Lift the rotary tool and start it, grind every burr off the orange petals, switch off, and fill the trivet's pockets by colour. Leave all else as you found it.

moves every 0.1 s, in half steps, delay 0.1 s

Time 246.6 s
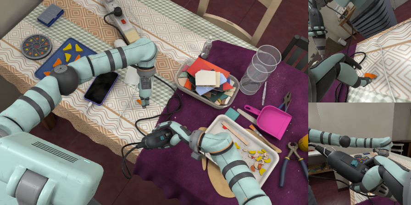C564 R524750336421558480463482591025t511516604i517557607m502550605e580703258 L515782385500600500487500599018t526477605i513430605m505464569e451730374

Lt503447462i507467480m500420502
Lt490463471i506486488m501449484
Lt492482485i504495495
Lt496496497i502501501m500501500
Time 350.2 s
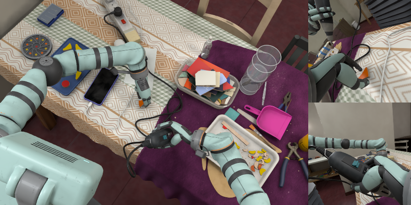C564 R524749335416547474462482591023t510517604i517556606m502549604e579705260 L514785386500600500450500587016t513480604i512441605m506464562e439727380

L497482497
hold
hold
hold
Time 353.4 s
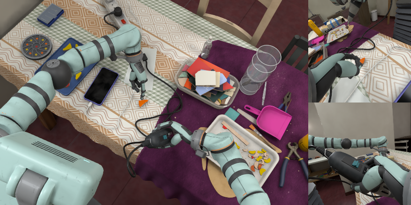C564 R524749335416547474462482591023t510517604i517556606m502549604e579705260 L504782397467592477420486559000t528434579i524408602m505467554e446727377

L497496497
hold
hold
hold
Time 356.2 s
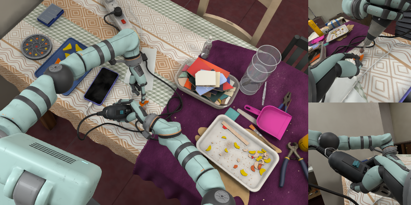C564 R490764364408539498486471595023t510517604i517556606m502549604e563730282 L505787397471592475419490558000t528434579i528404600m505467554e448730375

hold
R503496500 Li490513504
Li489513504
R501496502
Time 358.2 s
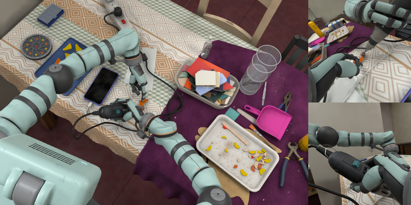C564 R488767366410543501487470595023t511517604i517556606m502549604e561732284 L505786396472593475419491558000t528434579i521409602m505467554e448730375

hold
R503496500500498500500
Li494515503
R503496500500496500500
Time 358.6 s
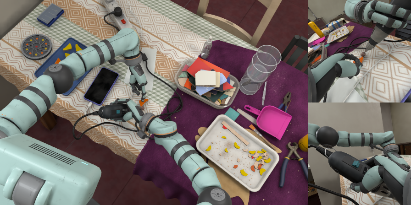C564 R488767366409542500486470594023t511517604i517556606m502549604e561732284 L505786396472593475419491558000t528434579i521409602m505467554e448730375

hold
R503496500500496500500 Li495514504
hold
R503496500499496498500
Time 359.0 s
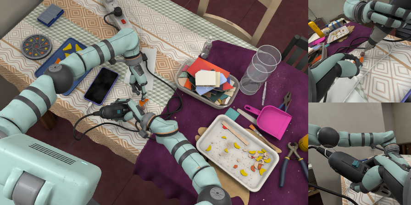C564 R489767366409542498484470594023t511517604i517556606m502549604e560731284 L505786396472593475419491558000t528434579i521409602m505467554e448730375

R504496499 Li496514503
R504496499500496500500
Li496513503
R503496500502496499500 Li496513503
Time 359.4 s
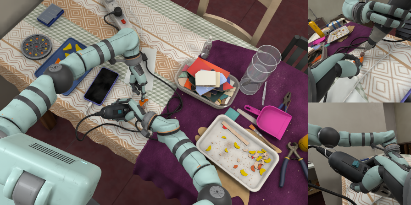C564 R489767366409542495482471594023t511517604i517556606m502549604e560730285 L505786397472593475419491558000t528434579i522409603m505467554e448730375

R504494499
R504494499500496500500
Li495512503
R502496499500498500500 Li495512502
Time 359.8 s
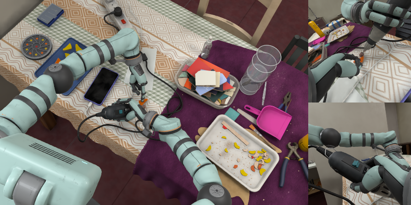C564 R490766366410542493479470593023t511517604i517556606m502549604e560729286 L505786397472593475419491558000t528434579i524410603m505467554e448730375

R503496500499498498500 Li495511502
hold
R500496500500498500500 Li495511503
R499496498 Li495511503
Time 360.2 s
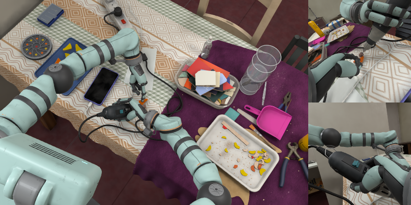C564 R490766366410542492478471593023t511517604i517556606m502549604e560729286 L505786397472593475419491558000t528434579i524409602m505467554e448730375

hold
R500496497 Li495511503
Li495510503
hold
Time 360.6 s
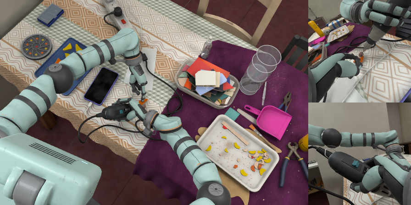C564 R490766365410542491477470593023t511517604i517556606m502549604e560729286 L505786397471593475419491558000t528434579i524409602m505467554e448730375

R499498498
hold
Li494510503
hold
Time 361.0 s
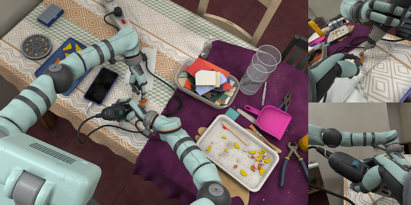C564 R490767365410542491477470593023t511517604i517556606m502549604e560729286 L505786397471593475419491558000t528434579i524408602m505467554e448730375

R500496497
Li494509503
hold
R500496500
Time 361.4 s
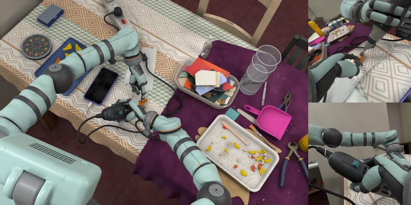C564 R490767365410542491477470593023t511517604i517556606m502549604e560729286 L505786397471593475419491558000t528434579i524408602m505467554e448730375

hold
hold
hold
hold
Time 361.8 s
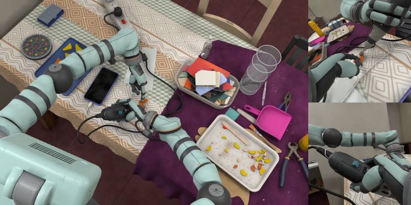C564 R490767365410542491477470593023t511517604i517556606m502549604e560729286 L505786397471592475419491558000t528434579i524408602m505467554e448730375

hold
hold
R501496502 Li494510502
hold
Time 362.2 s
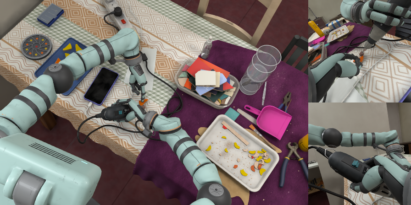C564 R490767365410542491477470593023t511517604i517556606m502549604e560729286 L505786397471592475419491558000t528434579i524408602m505467554e448730375

hold
hold
Li493511503
hold
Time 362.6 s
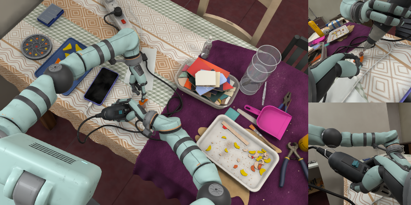C564 R490767365410542491477470593023t511517604i517556606m502549604e560729286 L505786397471592475419491558000t528434579i524408601m505467554e448730375

hold
hold
hold
Li493512504
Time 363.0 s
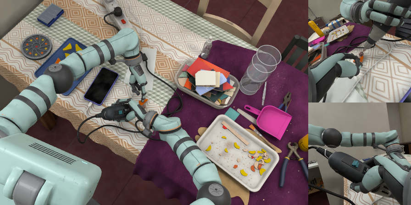C564 R490767365410542491477470593023t511517604i517556606m502549604e560729286 L505786397471592475419491558000t528434579i524408601m505467554e448730375

hold
Li493511504
hold
hold
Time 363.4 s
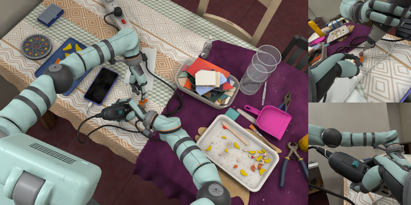C564 R490767365410542491477470593023t511517604i517556606m502549604e560729286 L505786397471593475419491558000t528434579i524408602m505467554e448730375

Li494510503
R502496499
R502496496
R502498496502498499500
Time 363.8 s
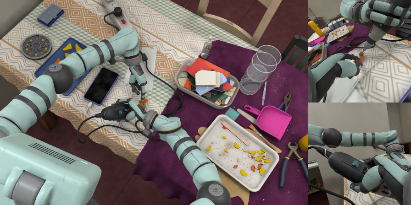C564 R490767365410542491477470593023t511517604i517556606m502549604e560729286 L505786397471593475419491558000t528434579i524408602m505467554e448730375

R500498497
R499496498500498500500 Li493510502
R500496497
R500496497500498500500 Li493509502
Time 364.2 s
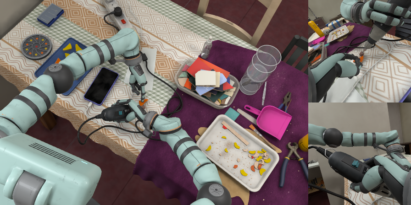C564 R490767364410542491476470592023t511517604i517556606m502549604e560729286 L505786397471593475419491558000t528434579i524408602m505467554e448730375

Li493510503
hold
hold
R503498500
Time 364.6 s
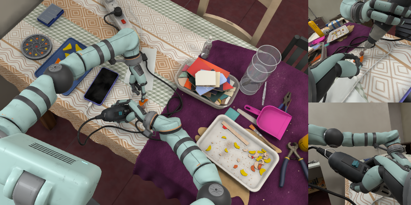C564 R489767364410542490476470592023t511517604i517556606m502549604e560729286 L505786397471592475419491558000t528434579i524407602m505467554e448730375

hold
hold
R500496500
hold
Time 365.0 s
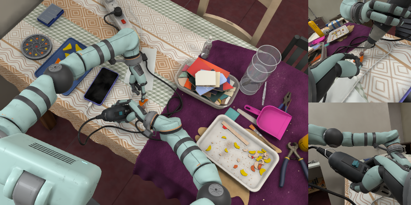C564 R490767364410542490476470592023t511517604i517556606m502549604e560729286 L505786397471592475419491558000t528434579i524407602m505467554e448730375

hold
hold
Li494511503
hold
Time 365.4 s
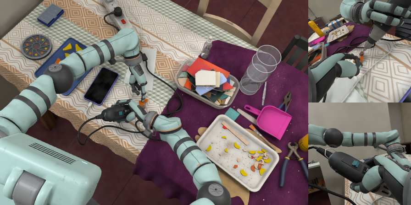C564 R490767364410542490476470592023t511517604i517556606m502549604e560729286 L505786397471593475419491558000t528434579i524407602m505467554e448730375

hold
hold
hold
hold
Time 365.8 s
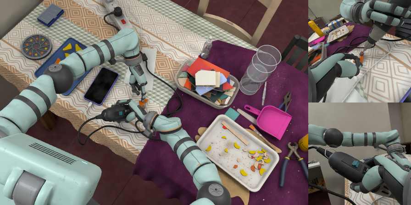C564 R490767364410542490476470592023t511517604i517556606m502549604e560729286 L505786397471593475419491558000t528434579i524407602m505467554e448730375

R501496502 Li494511503
hold
hold
hold
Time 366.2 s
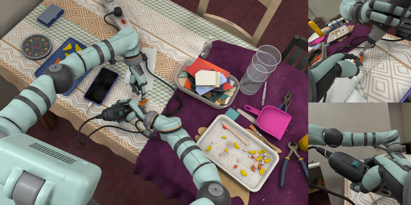C564 R490767365410542490476470592023t511517604i517556606m502549604e560729286 L505786397471593475419491558000t528434579i524407602m505467554e448730375

Li493512503
hold
hold
hold
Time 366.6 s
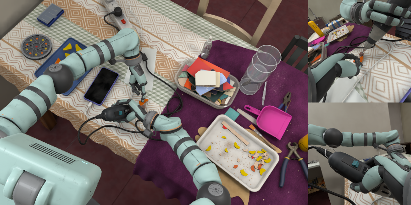C564 R490767365410542490476470592023t511517604i517556606m502549604e560729286 L505786397471593475419491558000t528434579i524408602m505467554e448730375

Li494512504
hold
hold
R500498500
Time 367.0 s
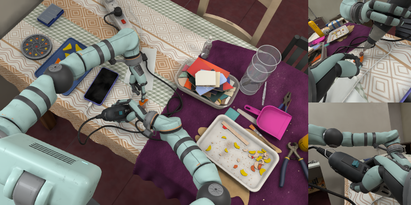C564 R490767365410542490476470592023t511517604i517556606m502549604e560729286 L505786397471593475419491558000t528434579i524408602m505467554e448730375

Li494511503
R498498501
hold
hold
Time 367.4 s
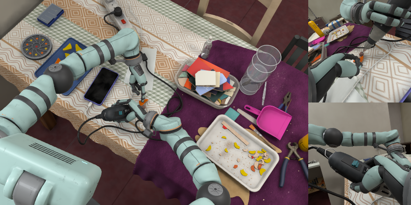C564 R489767365410542490476470592023t511517604i517556606m502549604e559729286 L505786397471593475419491558000t528434579i524408602m505467554e448730375

hold
hold
hold
hold
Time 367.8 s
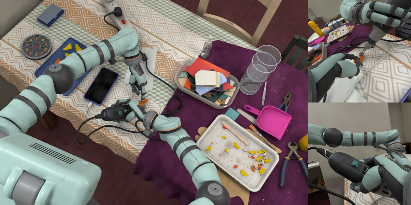C564 R489767365410542490476470592023t511517604i517556606m502549604e559729286 L505786397471593475419491558000t528434579i524408602m505467554e448730375

hold
hold
hold
Li494511502
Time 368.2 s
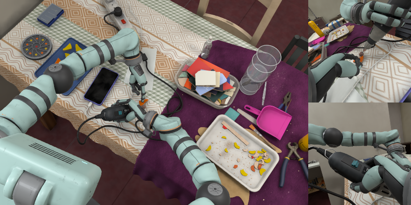C564 R489767365410542490476470592023t511517604i517556606m502549604e559729286 L505786397471593475419491558000t528434579i524407602m505467554e448730375

hold
hold
Li494512503
hold
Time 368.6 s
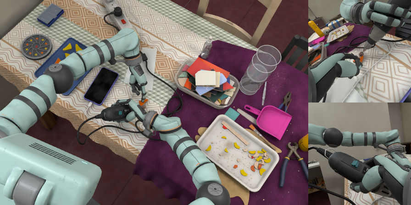C564 R489767365410542490476470592023t511517604i517556606m502549604e559729286 L505786397471592475419491558000t528434579i524407601m505467554e448730375

R501496502
Li493513503
R500498500
Li493513504
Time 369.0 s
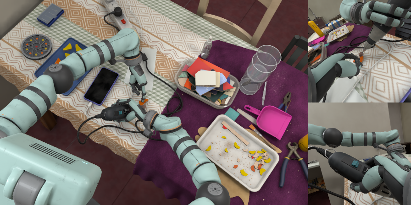C564 R490767365410542490476470592023t511517604i517556606m502549604e559729286 L505786397471592475419491558000t528434579i524408601m505467554e448730375

hold
hold
Li494512504
hold
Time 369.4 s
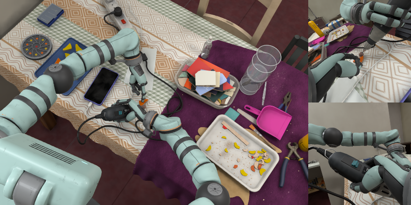C564 R490767365410542490476470592023t511517604i517556606m502549604e559729286 L505786397471593475419491558000t528434579i524408602m505467554e448730375

hold
R501496502
hold
hold
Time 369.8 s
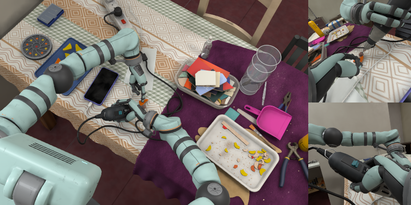C564 R490767365410542490476470592023t511517604i517556606m502549604e559729287 L505786397471593475419491558000t528434579i524408602m505467554e448730375

hold
hold
hold
hold
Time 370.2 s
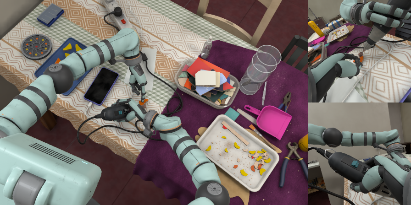C564 R490767365410542490476470592023t511517604i517556606m502549604e559729287 L505786397471593475419491558000t528434579i524408602m505467554e448730375

hold
R498498501
R498498501499502498500
Li493512503
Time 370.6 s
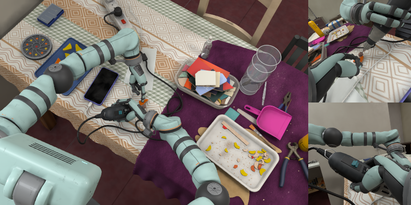C564 R489767365410542490476470592023t511517604i517556606m502549604e559730287 L505786397471593475419491558000t528434579i524408602m505467554e448730375

R500496500
hold
hold
hold
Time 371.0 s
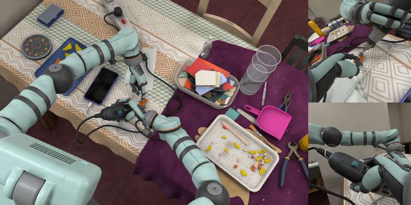C564 R489767365410542491476471593023t511517604i517556606m502549604e559729287 L505786397471593475419491558000t528434579i524408602m505467554e448730375

hold
hold
hold
hold
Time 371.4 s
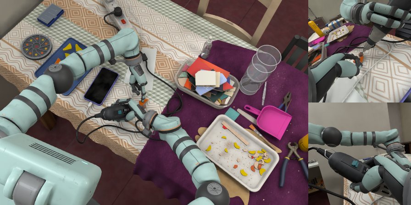C564 R489767365410542491476471593023t511517604i517556606m502549604e559729287 L505786397471593475419491558000t528434579i524408602m505467554e448730375

hold
hold
hold
Li494512502
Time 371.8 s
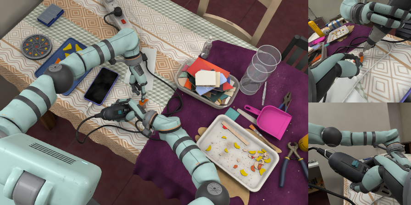C564 R489767365410542491476471593023t511517604i517556606m502549604e559729287 L505786397471593475419491558000t528434579i524408602m505467554e448730375

hold
hold
hold
R501496502 Li494511503
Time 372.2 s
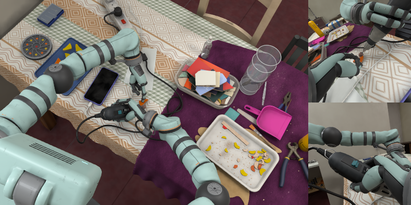C564 R489767365410542491477471593023t511517604i517556606m502549604e559729287 L505786396471592475419491558000t528434579i524408601m505467554e448730375

hold
hold
R500498500 Li494511504
hold
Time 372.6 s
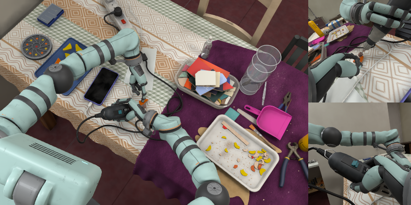C564 R489767366410542491476471593023t511517604i517556606m502549604e559729287 L505786397471592475419490558000t528434579i524408601m505467554e448730375

hold
R500496500 Li493513504
hold
hold
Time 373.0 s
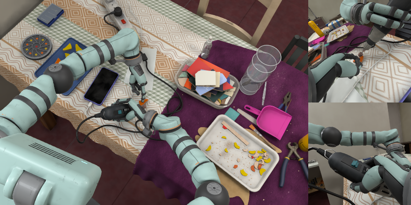C564 R489768366410542491476471593023t511517604i517556606m502549604e559729287 L505786397471592475419491558000t528434579i524407602m505467554e448730375

hold
hold
hold
hold
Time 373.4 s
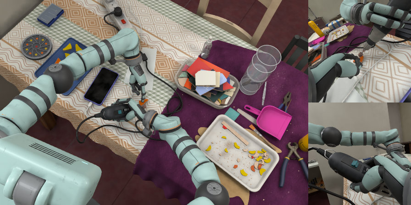C564 R489767366410542491476471593023t511517604i517556606m502549604e559729287 L505786397471593475419491558000t528434579i524408602m505467554e448730375

hold
hold
R500498500
hold
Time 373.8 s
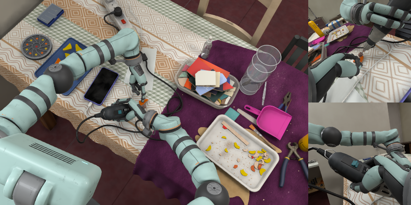C564 R489767366410542491476471593023t511517604i517556606m502549604e559729287 L505786397471593475419491558000t528434579i524408602m505467554e448730375

hold
R500496500
hold
hold
